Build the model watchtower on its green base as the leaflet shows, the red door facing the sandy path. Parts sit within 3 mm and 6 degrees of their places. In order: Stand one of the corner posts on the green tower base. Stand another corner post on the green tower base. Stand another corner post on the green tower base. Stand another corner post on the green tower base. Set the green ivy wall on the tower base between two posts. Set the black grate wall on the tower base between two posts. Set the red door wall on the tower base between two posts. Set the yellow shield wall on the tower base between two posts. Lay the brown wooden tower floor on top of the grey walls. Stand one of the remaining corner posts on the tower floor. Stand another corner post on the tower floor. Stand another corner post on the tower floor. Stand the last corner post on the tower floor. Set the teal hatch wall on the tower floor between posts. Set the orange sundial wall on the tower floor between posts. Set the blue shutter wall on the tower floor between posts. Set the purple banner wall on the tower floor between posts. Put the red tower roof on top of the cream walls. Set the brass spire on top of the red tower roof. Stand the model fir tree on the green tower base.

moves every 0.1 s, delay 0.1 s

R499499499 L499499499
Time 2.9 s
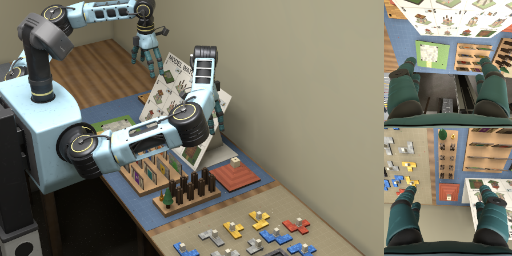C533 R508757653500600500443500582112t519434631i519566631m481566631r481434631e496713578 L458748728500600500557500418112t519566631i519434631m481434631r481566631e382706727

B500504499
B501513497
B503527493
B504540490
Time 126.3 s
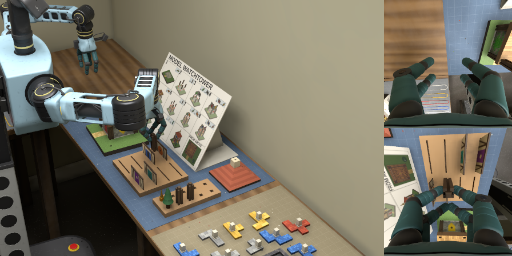C533 R461792689500600499413500451011t519487630i519514631m481506627r481495627e454725612 L393781793500600500546500411050t519533631i519467631m481467631r481533631e319734812

R471488568t500514494i500475487e514491567
R470489568501502500500e509492569
R470490569
R470490569
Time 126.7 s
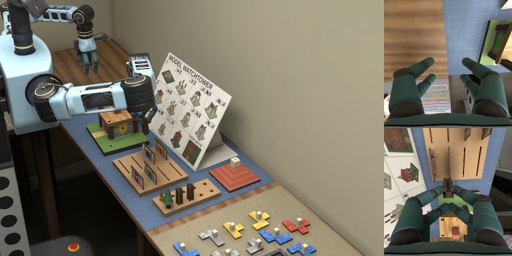C533 R453789710500600499412500452011t519487630i519514631m481506627r481495627e458721632 L393781793500600500546500411050t519533631i519467631m481467631r481533631e319734812

R471491569501502500500
R471492568
R471493568
R471493568502501500500
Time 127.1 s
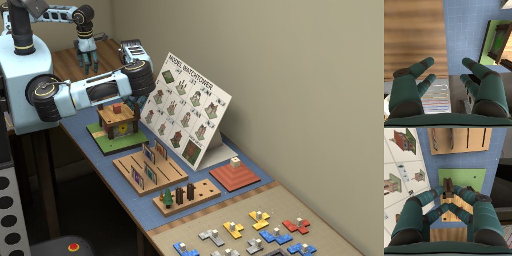C533 R444786731500600499411500454011t519487630i519514631m481506627r481495627e457720654 L393782793500600500546500411050t519533631i519467631m481467631r481533631e319734812

R471495569502501500500
R472496568
R474499562
R477502554
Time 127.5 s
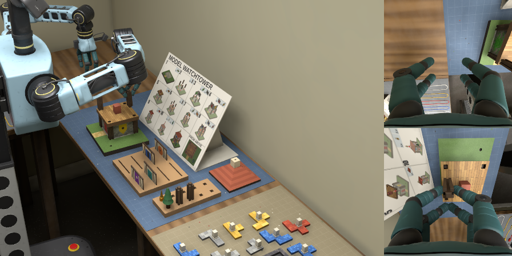C533 R435785751500600499411500454011t519487630i519514631m481506627r481495627e449721674 L393781793500600500546500411050t519533631i519467631m481467631r481533631e319734812

R483506539
R489508525
R495508513
R498506506
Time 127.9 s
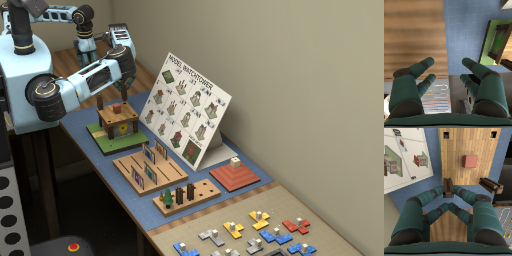C533 R429787764500600499411500455011t519487630i519514631m481506627r481495627e440724687 L393782793500600500546500411050t519533631i519467631m481467631r481533631e320734812

hold
hold
hold
hold
hold
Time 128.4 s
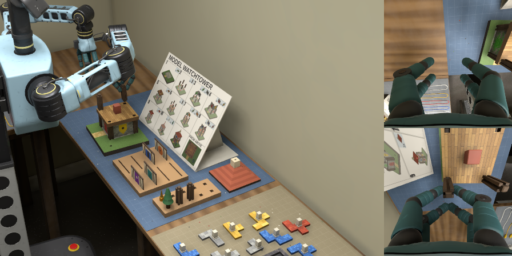C533 R429788765500600500411500455011t519487630i519514631m481506627r481495627e438726689 L393781793500600500546500411050t519533631i519467631m481467631r481533631e320734812

hold
R500499498
R500499497
hold
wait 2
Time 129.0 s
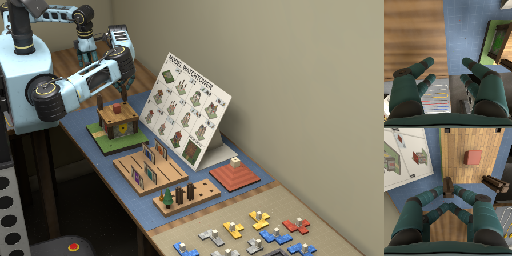C533 R429788765500600500411500455011t519487630i519514631m481506627r481495627e439725689 L393781793500600500546500411050t519533631i519467631m481467631r481533631e319734812

hold
R500502498499500502500
R501505498498500503500
R501508498
R500509498499500502500
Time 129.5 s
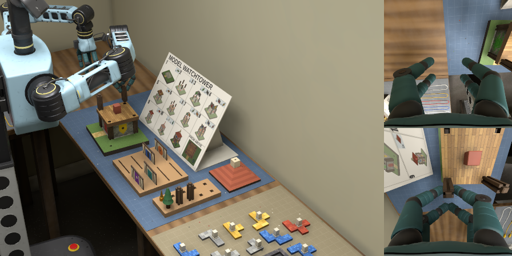C533 R429789765499600499411498455011t519487630i519514631m481506627r481495627e439726689 L393781793500600500546500411050t519533631i519467631m481467631r481533631e319734812

R499509498
R499508498
hold
hold
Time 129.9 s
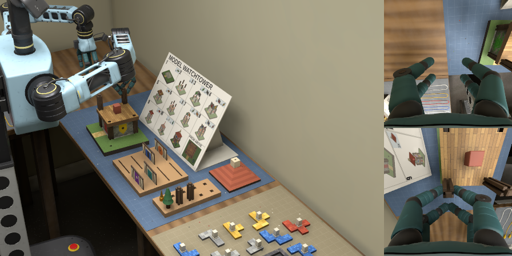C533 R429792764497600498411497455011t519487630i519514631m481506627r481495627e438728689 L393781793500600500546500411050t519533631i519467631m481467631r481533631e319734812

hold
R499500499t500513495i500474486
hold
hold
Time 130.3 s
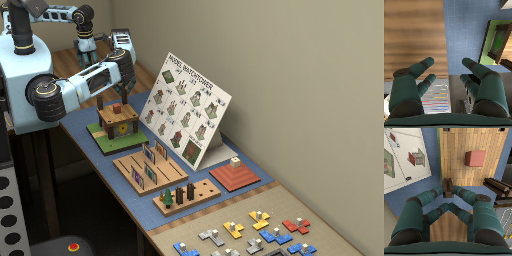C533 R429792765497600499411497455011t519486630i519514631m481506627r481495627e438728689 L393781793500600500546500411050t519533631i519467631m481467631r481533631e319734812

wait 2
R500499498t500507498i500487495m500493497r500507497
R500498498t500501500i500501500m500499500r500499500
Rt500498500i500502500m500502500r500498500
Rt500496500i500504500m500504500r500496500
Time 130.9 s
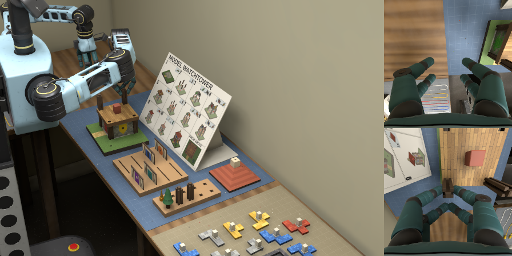C533 R429792765497600498411497455013t519486631i519515631m481507628r481494628e438728689 L393781793500600500546500411050t519533631i519467631m481467631r481533631e320734812

Rt500495500m500504500r500497500
Rt500497500
Ri500502500m500506502r500492502
Rt500499500m500508502r500491502
